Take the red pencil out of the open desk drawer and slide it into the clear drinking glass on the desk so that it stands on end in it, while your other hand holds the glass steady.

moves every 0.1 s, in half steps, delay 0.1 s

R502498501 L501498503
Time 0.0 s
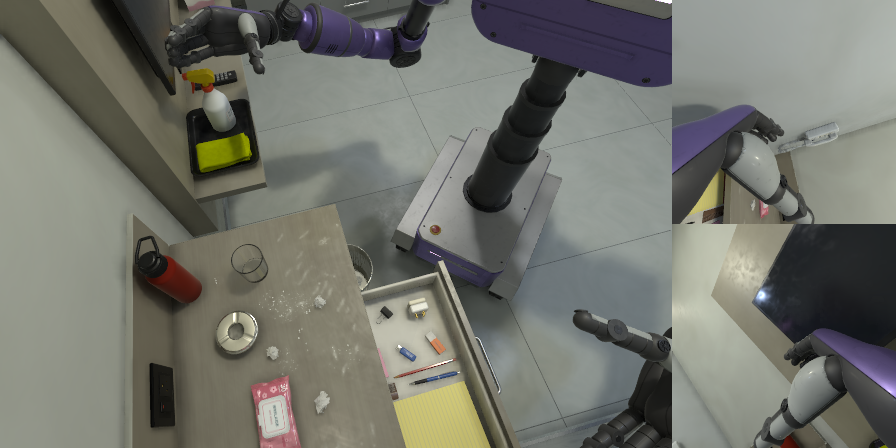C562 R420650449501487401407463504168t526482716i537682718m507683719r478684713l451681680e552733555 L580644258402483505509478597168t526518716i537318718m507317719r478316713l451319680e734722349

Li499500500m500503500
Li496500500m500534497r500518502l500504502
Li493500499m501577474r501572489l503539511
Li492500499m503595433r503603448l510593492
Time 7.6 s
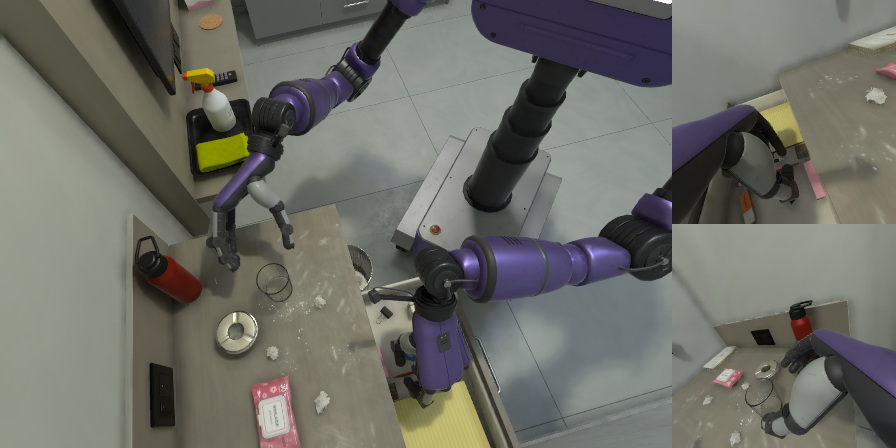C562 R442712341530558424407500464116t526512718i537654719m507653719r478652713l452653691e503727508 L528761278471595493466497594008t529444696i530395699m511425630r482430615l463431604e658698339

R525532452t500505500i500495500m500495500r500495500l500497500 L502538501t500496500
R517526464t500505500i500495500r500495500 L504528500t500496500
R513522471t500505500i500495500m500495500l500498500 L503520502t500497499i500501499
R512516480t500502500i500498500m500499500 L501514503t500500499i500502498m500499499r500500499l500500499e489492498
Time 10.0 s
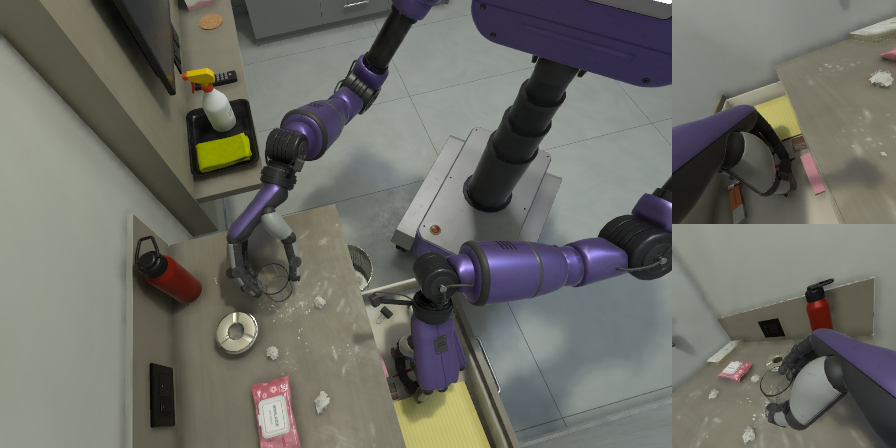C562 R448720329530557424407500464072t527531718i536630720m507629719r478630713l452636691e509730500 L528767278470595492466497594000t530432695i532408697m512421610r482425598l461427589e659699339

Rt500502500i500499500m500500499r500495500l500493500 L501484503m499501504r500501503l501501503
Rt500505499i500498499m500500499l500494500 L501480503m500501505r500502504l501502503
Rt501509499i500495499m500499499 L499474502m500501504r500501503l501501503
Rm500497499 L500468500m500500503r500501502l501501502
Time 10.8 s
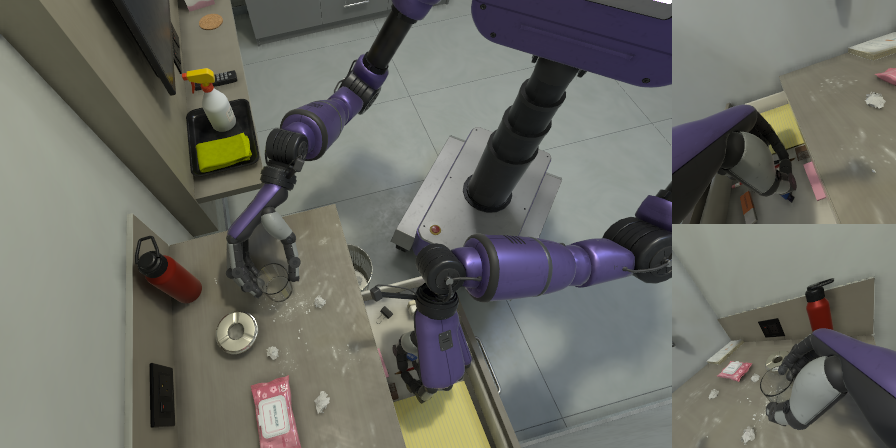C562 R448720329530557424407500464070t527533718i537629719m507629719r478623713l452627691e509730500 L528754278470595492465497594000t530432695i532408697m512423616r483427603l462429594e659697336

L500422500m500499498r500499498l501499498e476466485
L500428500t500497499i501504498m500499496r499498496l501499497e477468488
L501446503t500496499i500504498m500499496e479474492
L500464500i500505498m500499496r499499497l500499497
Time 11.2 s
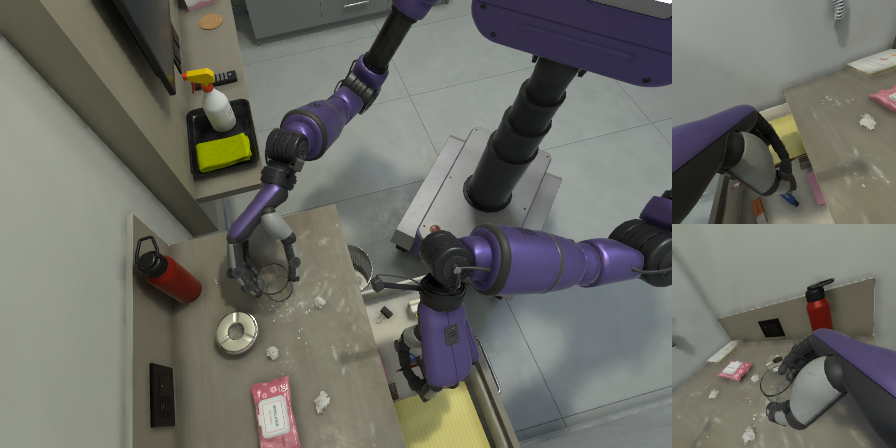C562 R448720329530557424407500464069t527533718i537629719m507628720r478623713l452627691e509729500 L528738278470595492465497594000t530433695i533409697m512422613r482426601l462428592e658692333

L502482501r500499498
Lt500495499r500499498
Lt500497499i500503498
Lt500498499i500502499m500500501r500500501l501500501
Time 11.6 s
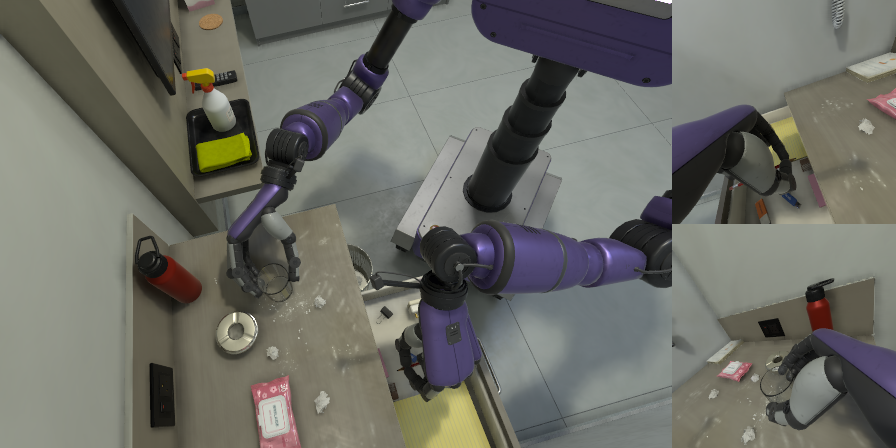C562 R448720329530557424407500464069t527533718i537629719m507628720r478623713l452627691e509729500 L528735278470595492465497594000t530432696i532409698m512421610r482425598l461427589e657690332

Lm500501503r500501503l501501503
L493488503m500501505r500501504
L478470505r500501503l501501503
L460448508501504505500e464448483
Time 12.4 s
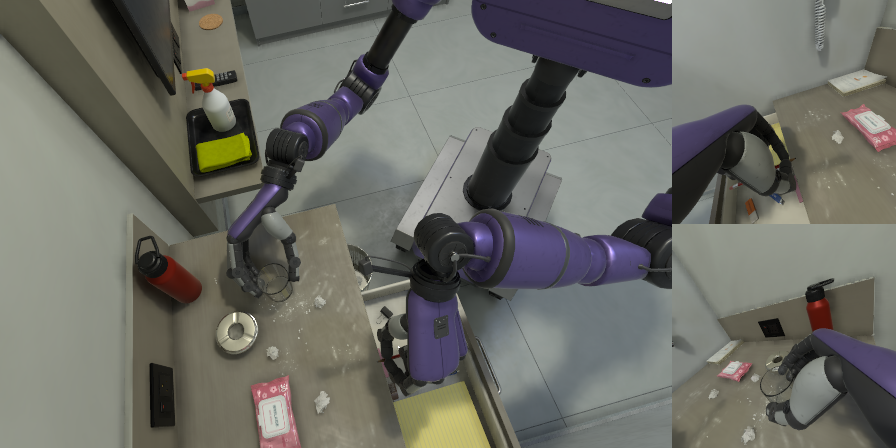C562 R448720329530557424407500464069t527533718i537629719m507628720r478623713l452627691e509730500 L514720282461592498472490595000t530432695i532409697m511422614r483426602l462428592e651681328

L430426527509514524500t501495498r499499497e485450479
L428430529509514524500i501506497e488452481
L427432531509514524500m500500499e489454484
L427434531509514527500e487458487
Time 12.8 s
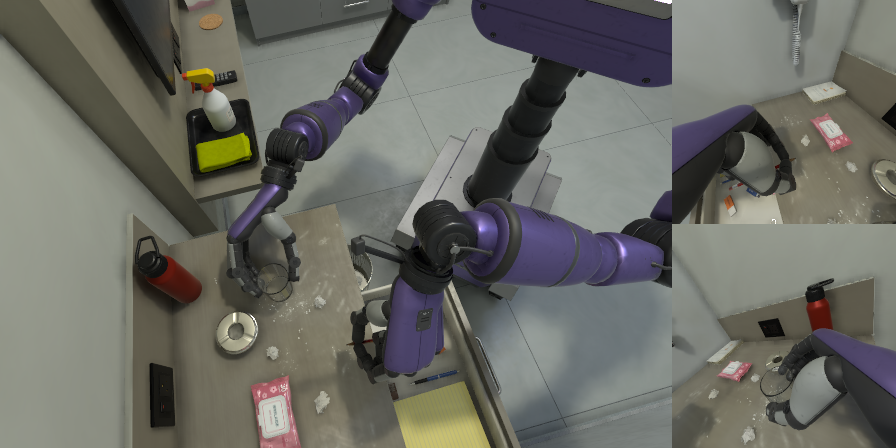C562 R448720329529557424407500464069t527533718i537629719m507628720r478623713l452627691e509730500 L497705288448585508484480597000t530432696i532409697m511421611r482425599l461427590e648671324

L426438532509514527500e487462490
L425442534508514529500e487464490
L423444538507514530500e487456487
L423446538507514530500e489450487
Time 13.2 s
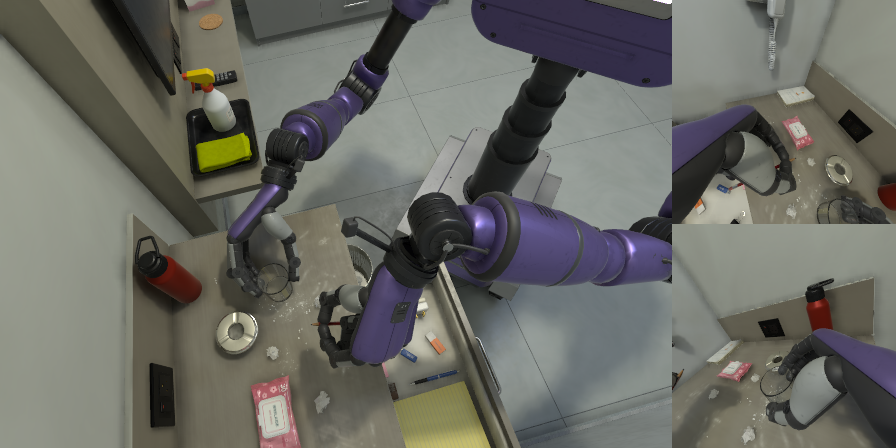C562 R448721329529557424407500464069t527533718i537629719m507628720r478623713l452627691e509730500 L479692296435573520498472596000t530432696i532409698m511421610r482425599l461427589e645661321

L422448539506514532500e488456493
Rt501509499 L422452539508514533500e486460496
L423454542509514536500e482462499
L427458542509512536500e485464502
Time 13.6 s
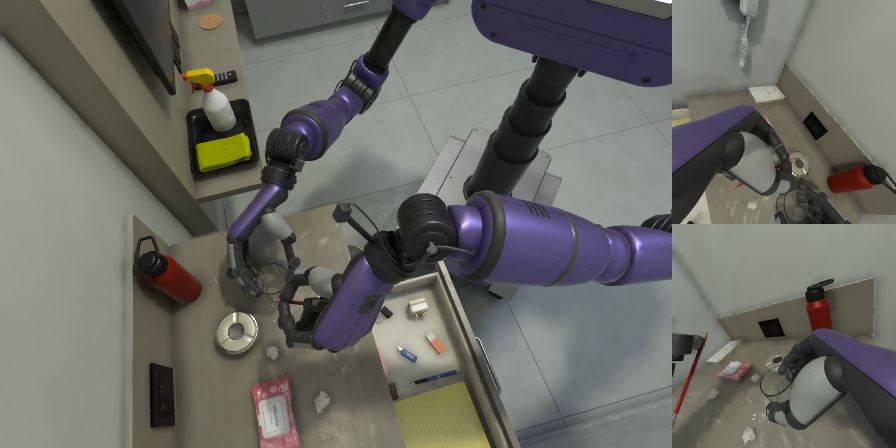C562 R448721329529557424407500464069t527533718i537629719m507628720r478623713l452627691e509730500 L460681305424557531515468594000t530432696i532409698m511421610r482425599l461427589e643650319

L432464543508512537500e480470506
L440470541508510537500e477480512
L448478539508508537500e474498519
L458484538508508537500e474518527
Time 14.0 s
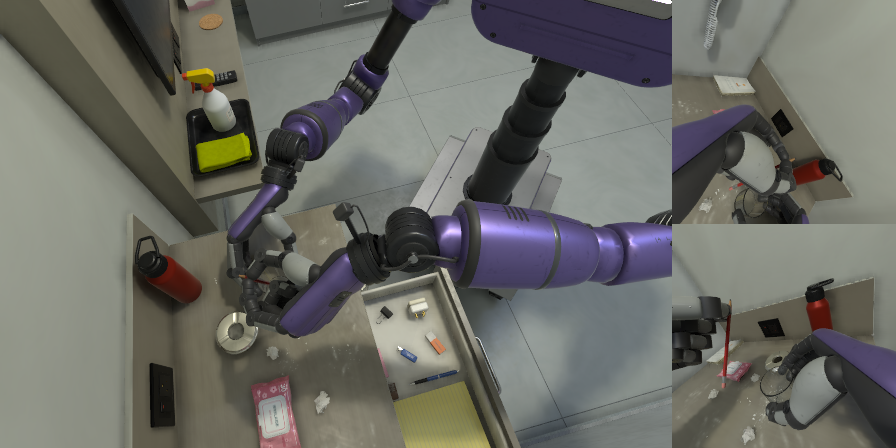C562 R448721329529557424407500464069t527533718i537628719m507628720r478623713l452627691e509730500 L444673315416533543533468589000t530432696i532409698m511421610r482425599l461427589e640642318

L468492537508508537500e476550535
L480498532507506535500
L492504528507504530500
L499504521506502525500
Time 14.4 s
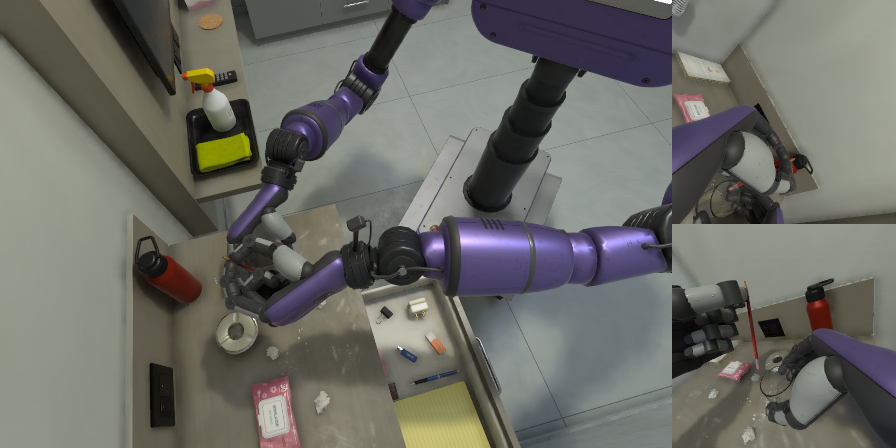C562 R448721329529557424407500464069t527533718i537628719m507628720r478623713l452627691e509730500 L437669323414509551547474584000t530432696i532409698m511421610r482425599l461427589e638650323

L500508519505500519500
L500510516504498512500
hold
hold
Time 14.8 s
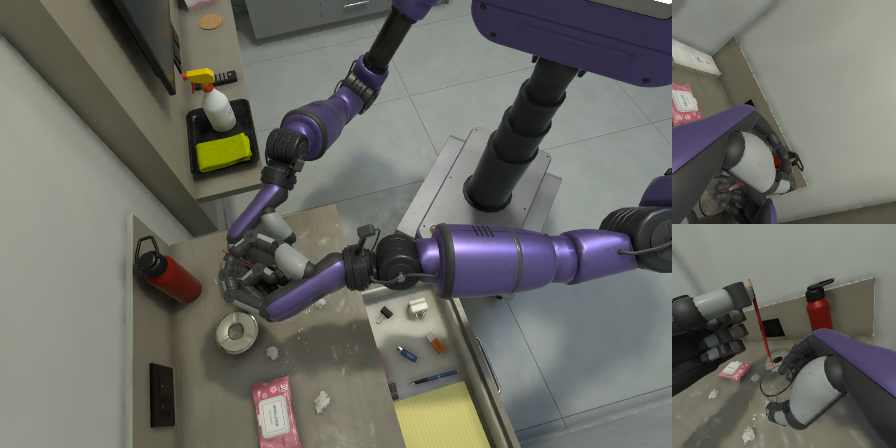C562 R448720329530557424407500464069t527533718i537628719m507628720r478623713l452627691e509730500 L436670326415498552551477583000t530432696i532409698m511421610r482425599l461427589e637663329

hold
Lt501496499r500499499
Lt500497499i500503498
Lt500498500i500502499m500501503r500501502l501501502
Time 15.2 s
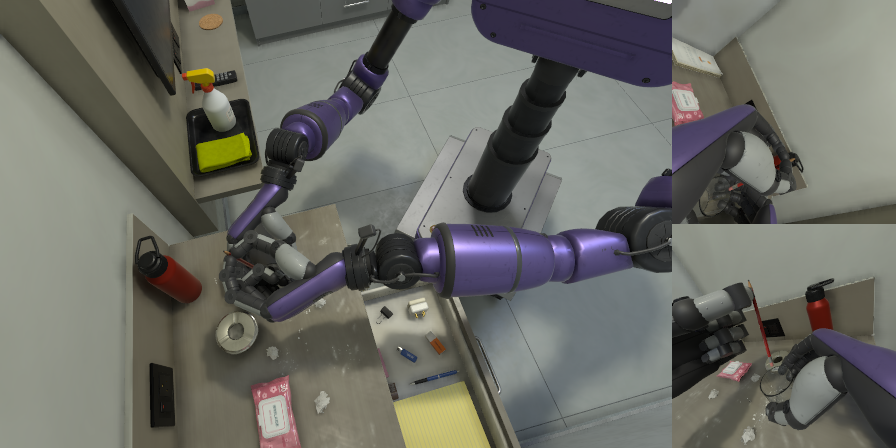C562 R448720329530557424407500464069t527533718i537628719m507628720r478623713l452627691e509730500 L437670325414498551551477583000t530432696i532409697m511421610r482425598l461427589e637666330

Lt500498499m500501504r500502503l502501503
L504502509m500501505r500502504l502501504
Lm500500504r500501503
hold
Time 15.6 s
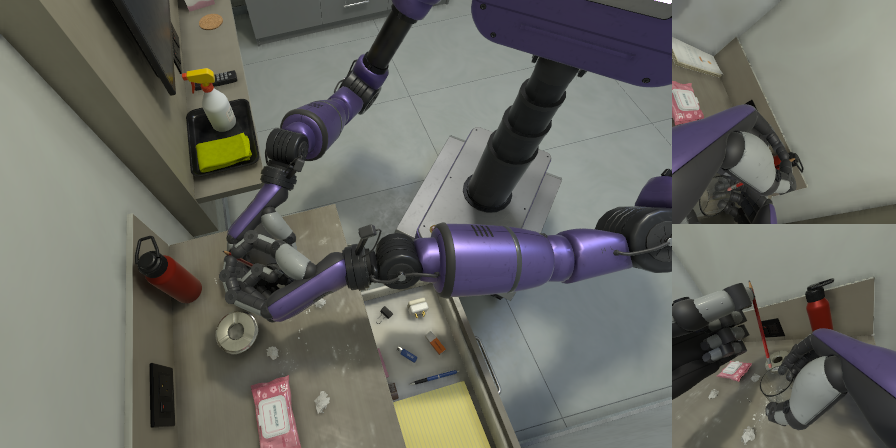C562 R448720329530557424407500464069t527533718i537628719m507628720r478623713l452627691e509730500 L437670326414498551550477583000t530432696i532409698m511423614r482427602l462429593e638666330

hold
L503514507
L506530506
L511546502t500497499i501503498m500500501l501501501
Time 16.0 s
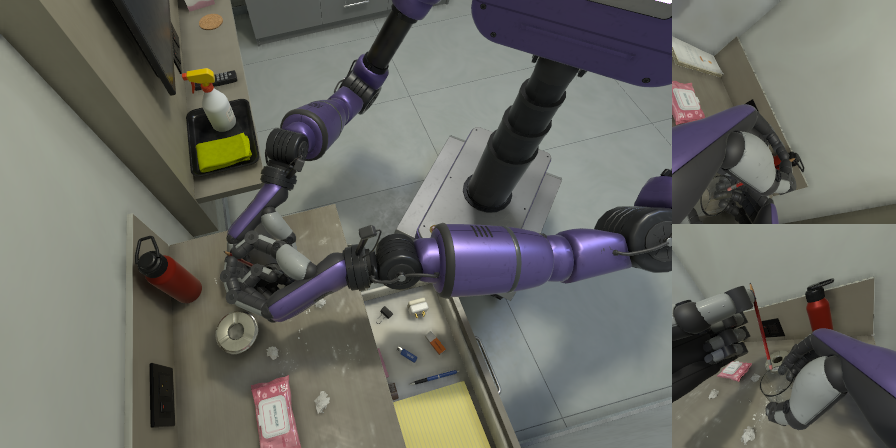C562 R448720329530557424407500464069t527533718i537628719m507628720r478623713l452627691e509730500 L437673325414498551550477583000t530432696i532409698m512423616r482427603l462429594e638668331

L513554498
L514566497i501504498m499500500r500500499l501500500
L512572496t500496499i500505498m500499498r500499498l500499498
L513566498m500499496r500499496l500499497
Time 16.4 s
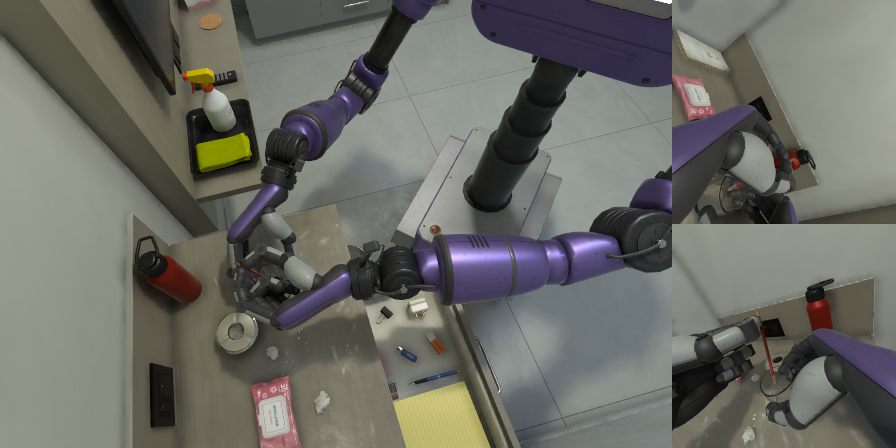C562 R448720329529557424407500464069t527533718i537628719m507628720r478623713l452627691e509730500 L439685324414498552551477583000t530432696i533409697m511423616r483427603l462429594e639672333

L511552497t501495498i501506497m500499496l500499497
L509538501m500499496r499498497l500499497
L507532504r499498497
L506526506l501499499
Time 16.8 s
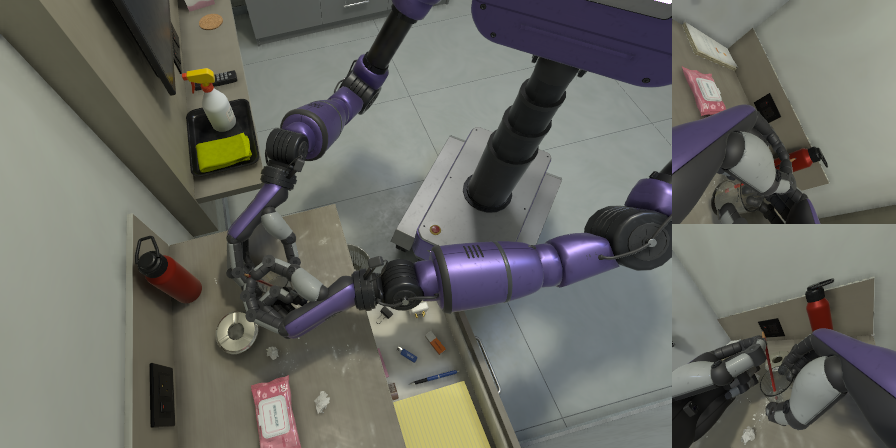C562 R448720329529557424407500464069t527533718i537628719m507628720r478623713l452627691e509730500 L440695322415497552551477583000t530432696i532410698m511421611r482425599l461428590e639676335

L504518505
hold
hold
hold
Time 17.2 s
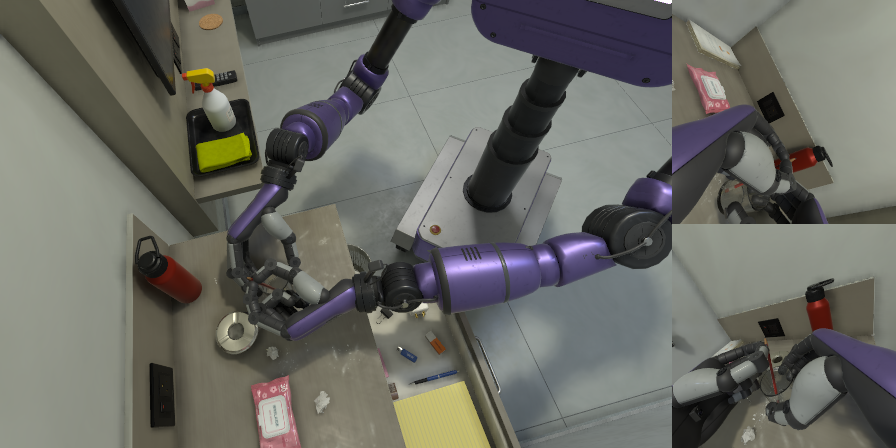C562 R448720329530557424407500464069t527533718i537628719m507628720r478623713l452627691e509730500 L441699321414497552551477583000t530432696i532410698m512421610r482425598l461427589e639677337

L505500508t500496499i501504498
Lt500498499i500502499
Lt500499500i500501500l500500501
Lt500501500i500499500l500500501
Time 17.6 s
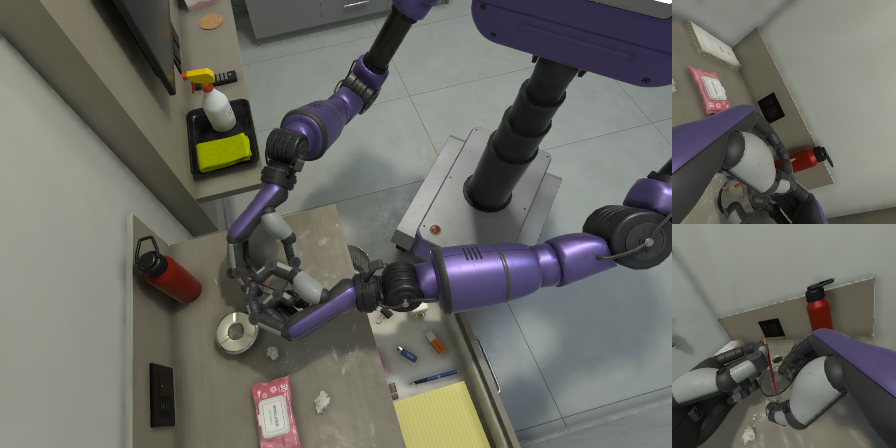C562 R448720329530557424407500464069t527533718i537628719m507628720r478623713l452627691e509730500 L441699321414498551550477583000t530432696i532409698m512421610r482425598l461427589e639677336

Lt500502500i500498500l501500500
Lt500504500i499496500l501500500
Lt500508500i498489500m500504506r501504505l502503506
Lt500505500m500501506r500502506l501501506
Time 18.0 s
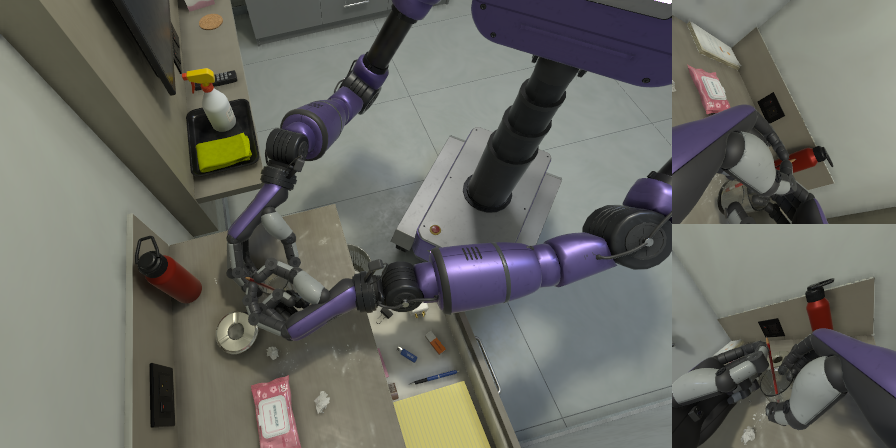C562 R448720329530557424407500464069t527533718i537628719m507628720r478623713l452627691e509730500 L441699321414498551550477583000t530435696i532406698m512421610r482425598l461427589e639677336

Li499492500m499502513r500503512l502503510
Lm499499509r500502509
Lm500500506r500500506l500500505
Rt500507499i499496500m500497499 Lt500502500i500498500m500500504r500500504l500500503
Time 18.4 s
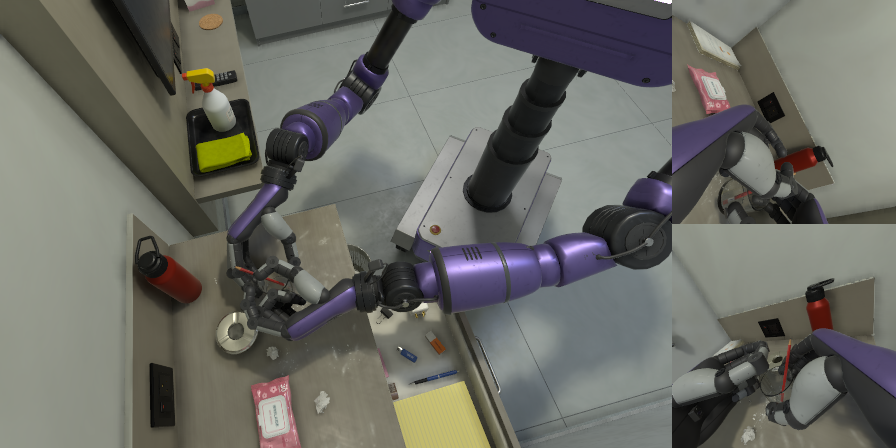C562 R448720329530557424407500464069t527533718i537628719m507628720r478623713l452627691e509730500 L441699321414498551550477583004t530440696i531396698m511424623r483429611l462431600e639677336

Rt500502500i500499500m500499500 L510496503t500511500i499490500m500500504r500500504l501500503
Rt500499500i500501500m500501500r500501500l500501500 L517490499t499516502i498484501l501502503
R501496503t500498500i500502500m500503500r500503500l500503500 L524486496i498487501m500500504r500501502l501501502
Rt500497500i500504500m500504500r500504500l500504500 L527482493r500501501
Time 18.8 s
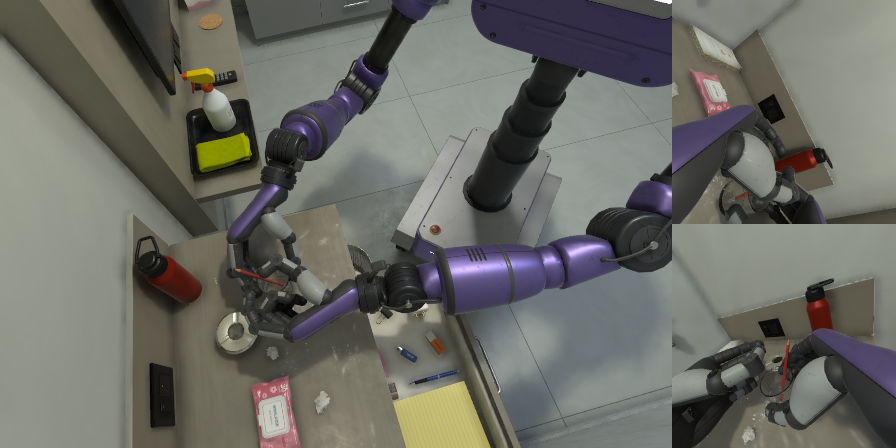C562 R448720329530557424407500464072t527531718i537629719m507629720r478624713l452627691e509730500 L443697320414498551550477583022t529452697i529383699m511424627r483429615l462431604e641678335

R500496504t500496500i500504500m500505500r500505500l500505500 L533476492m500500503
Rt500489500i500512500m500512500r500518500l500517500 L537470490
R500496504t500483500i500519500m500519500r500525500l500525500 L537468490
R499494506t500485500i500517500m500517500l500522499 L535468489
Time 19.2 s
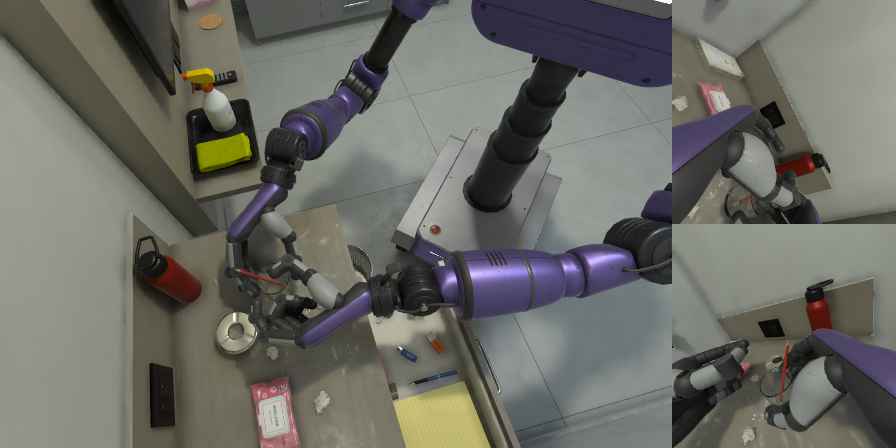C562 R448720330530557424407500464089t527523718i537638719m507638720r478637713l452640692e509729500 L450691315413498550549476584028t529456698i528380699m511424630r483430615l462432604e648679329

R496488514i500510500r500512500 L534468490
R492480525r500504500 L536466491
R488468539 L536464491
R483462551 L533464492
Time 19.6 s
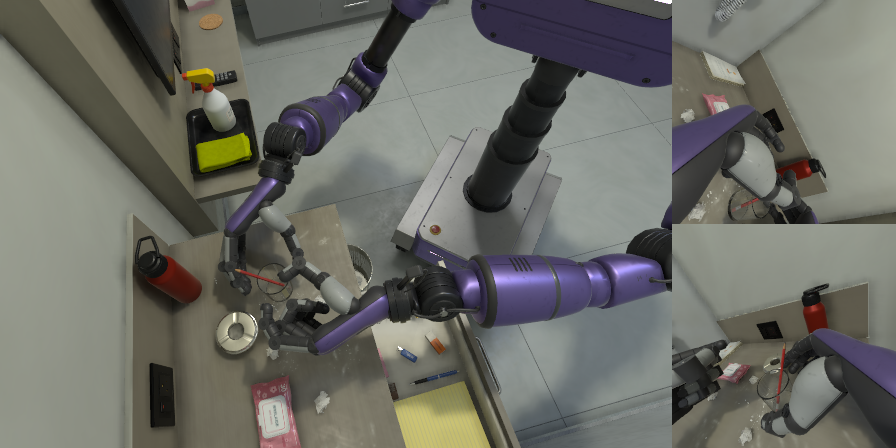C562 R446717333529557423407500464115t527511718i537652719m507652720r478653713l452657691e508729502 L457684311413498550549476584028t529456698i528380699m511424630r483430615l462432604e657677322

R479456557 L529468492
R476452563 L525476494
R476450567 L519482500499504502500e501454475
R477452565 L513486501e495460481
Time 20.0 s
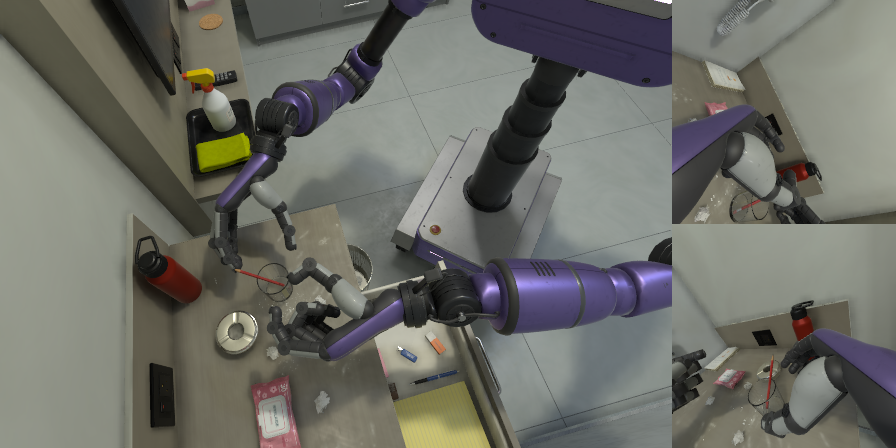C562 R441708346529557423406500465115t527511718i537652719m507652720r478653713l452657691e504727510 L463677307414498550549476584028t529456698i528380699m511424630r483430615l462432604e663673316

R479458553 L507492504e488468488
R487470537 L504498505e484476495
R494486517 Le484480500
R499496506
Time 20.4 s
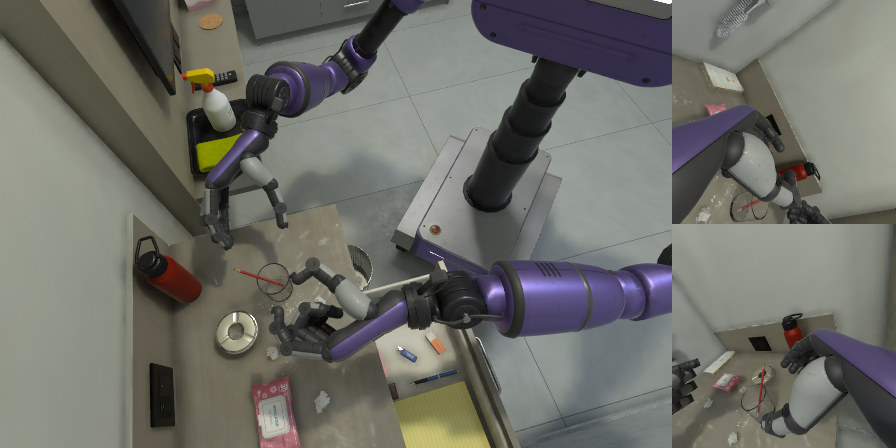C562 R437700356529557423406500465115t527511718i537652719m507652720r478654713l452657691e499724518 L464676307414498551550477583028t529456698i528380699m511424630r483430615l462432604e665671314

R501500503
hold
hold
hold
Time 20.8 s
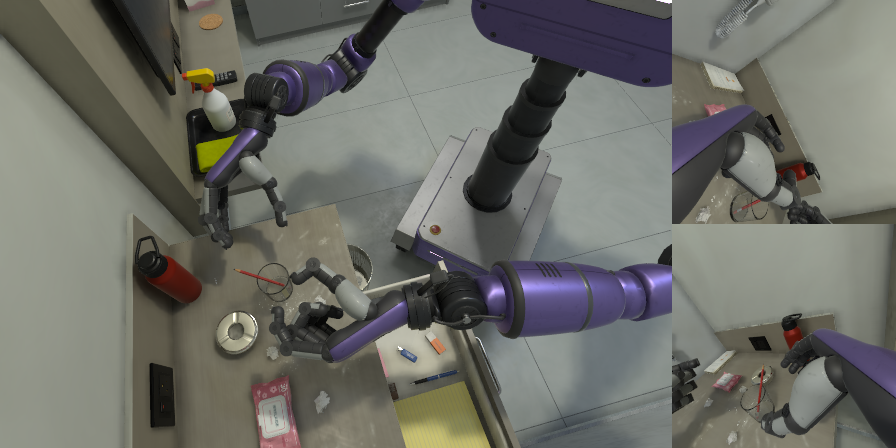C562 R437700356530557424407500464115t527511718i537652719m507652720r478654713l452657691e498723519 L464676307414498552551477583028t529456698i528380699m511424630r483430615l462432604e665670314

R502498501
hold
hold
hold
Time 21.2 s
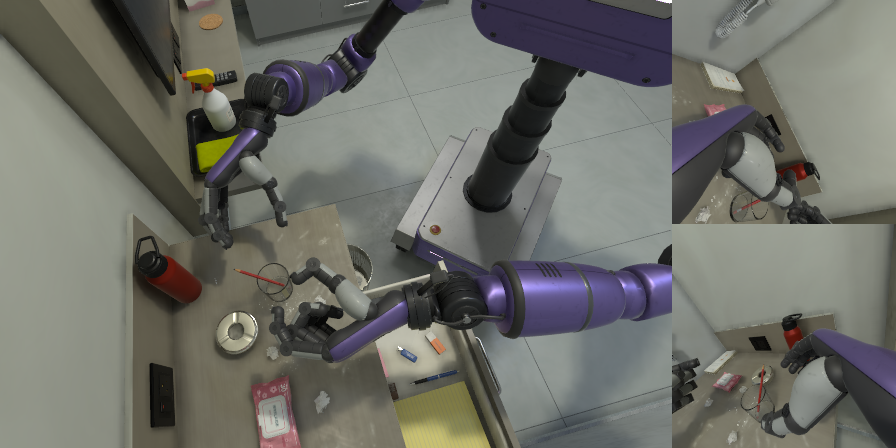C562 R437700356530557424407500464115t527511718i537652719m507652720r478654713l452657691e498723519 L464676307414498552551477583028t529456698i528380699m511424630r483430615l462432604e665670314

hold
hold
hold
hold
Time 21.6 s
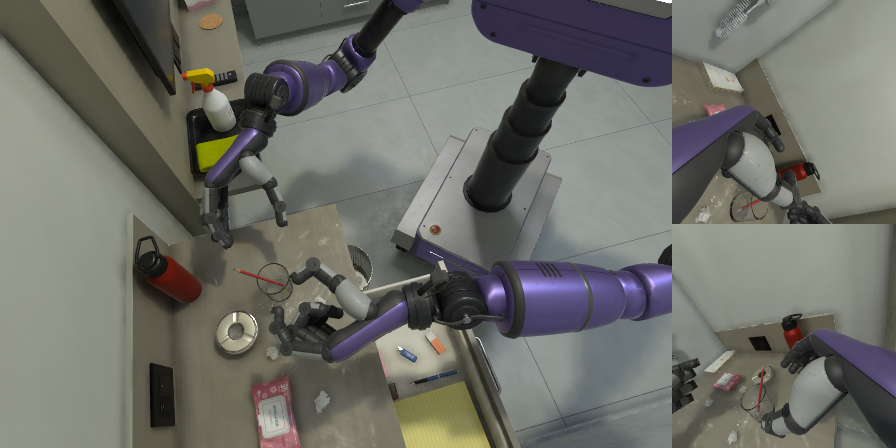C562 R437700356530557424407500464115t527511718i537652719m507652720r478654713l452657691e498723519 L464676307414498552551477583028t529456698i528380699m511424630r483430615l462432604e665670314

done
